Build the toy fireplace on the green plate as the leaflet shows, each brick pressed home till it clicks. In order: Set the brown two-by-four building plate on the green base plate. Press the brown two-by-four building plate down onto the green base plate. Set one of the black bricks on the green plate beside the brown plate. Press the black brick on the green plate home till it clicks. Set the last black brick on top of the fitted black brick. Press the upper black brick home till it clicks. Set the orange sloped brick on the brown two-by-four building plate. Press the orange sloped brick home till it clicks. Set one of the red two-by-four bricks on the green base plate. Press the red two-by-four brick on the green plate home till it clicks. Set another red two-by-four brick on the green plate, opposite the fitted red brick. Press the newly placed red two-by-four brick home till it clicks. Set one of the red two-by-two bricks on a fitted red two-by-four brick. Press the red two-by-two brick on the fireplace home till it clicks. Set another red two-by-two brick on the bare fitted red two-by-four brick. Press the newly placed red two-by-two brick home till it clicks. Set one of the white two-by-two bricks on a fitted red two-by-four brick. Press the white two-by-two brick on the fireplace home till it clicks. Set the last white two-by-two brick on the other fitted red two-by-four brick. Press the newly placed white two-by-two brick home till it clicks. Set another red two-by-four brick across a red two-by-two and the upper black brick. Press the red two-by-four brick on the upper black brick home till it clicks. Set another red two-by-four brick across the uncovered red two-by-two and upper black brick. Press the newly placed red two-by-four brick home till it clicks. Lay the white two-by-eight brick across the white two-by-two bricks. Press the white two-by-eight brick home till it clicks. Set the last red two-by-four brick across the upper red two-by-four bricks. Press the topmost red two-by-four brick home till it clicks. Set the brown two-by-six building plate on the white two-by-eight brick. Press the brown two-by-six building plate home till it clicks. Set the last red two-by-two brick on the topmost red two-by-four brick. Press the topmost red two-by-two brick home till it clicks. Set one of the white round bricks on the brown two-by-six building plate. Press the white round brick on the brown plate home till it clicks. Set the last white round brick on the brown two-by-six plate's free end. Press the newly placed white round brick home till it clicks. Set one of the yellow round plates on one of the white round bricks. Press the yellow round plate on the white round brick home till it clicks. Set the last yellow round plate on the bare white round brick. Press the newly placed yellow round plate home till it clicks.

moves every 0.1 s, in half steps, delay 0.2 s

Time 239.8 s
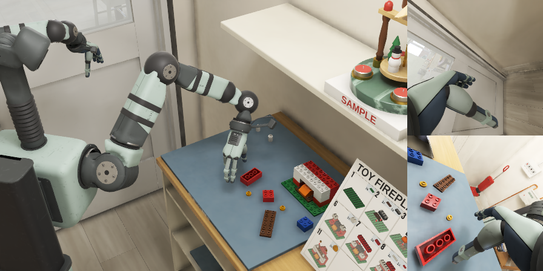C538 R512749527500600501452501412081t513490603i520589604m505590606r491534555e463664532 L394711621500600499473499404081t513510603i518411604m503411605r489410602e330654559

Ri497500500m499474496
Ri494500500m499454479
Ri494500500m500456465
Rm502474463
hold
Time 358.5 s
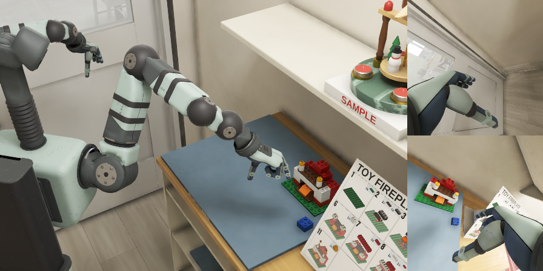C538 R530720483500600500600500492060t513490603i513588604m505537562r491534555e453654522 L394711621500600499473499404081t513510603i518411604m503411605r489410602e330654559

hold
hold
hold
hold
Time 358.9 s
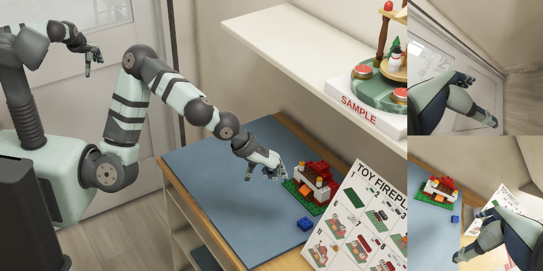C538 R529720482500600500600500490060t513490603i513589604m505537562r491534555e452654523 L394711621500600499473499404081t513510603i518411604m503411605r489410602e330654559

R498498498
hold
hold
hold
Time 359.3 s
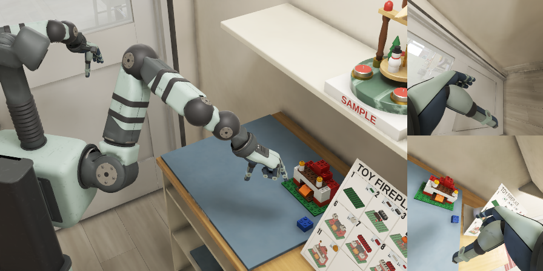C538 R529720482500600500600500490060t513490603i513589604m505537562r491534555e452654523 L394711621500600499473499404081t513510603i518411604m503411605r489410602e330654559

hold
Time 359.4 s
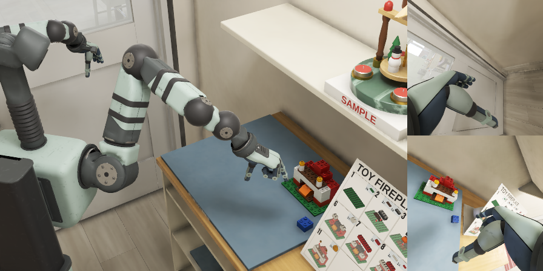C538 R529720482500600500600500490060t513490603i513589604m505537562r491534555e452654523 L394711621500600499473499404081t513510603i518411604m503411605r489410602e330654559

hold
hold
hold
hold
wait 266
done
